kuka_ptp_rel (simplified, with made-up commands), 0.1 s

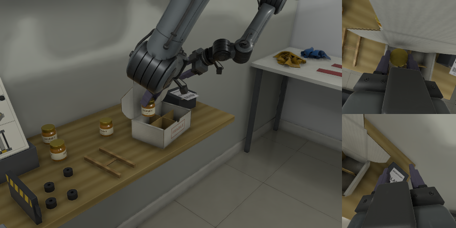R joints 24 48 -99 108 61 -46 0, 403 -210 202, 82 0 -57, 40 -71 58, 54. L joints 21 26 -77 99 13 -71 66, 400 42 157, 51 0 -86, -1 -100 0, 47. Torso joints 737. Base. Camera -240 935 660, 46 -76 -46, -85 -53 3

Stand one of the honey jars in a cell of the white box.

R: PTP_REL {A1 0.01, A2 0.05, A3 0.02, A4 0.06, A5 -0.03, A6 -0.01, A7 0.00}
L: PTP_REL {A1 1.39, A2 -3.54, A3 -1.41, A4 -2.95, A5 -0.48, A6 -0.90, A7 1.55}
L: GRIP(45.3)
